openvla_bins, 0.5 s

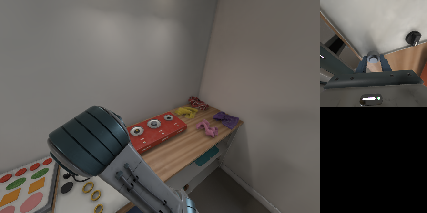R -125 423 600, 33 76 56, -26 -50 83, 37. Base. Camera 711, 0 -86 -51

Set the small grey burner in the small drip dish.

158 65 183 128 97 110 49 128 128 128
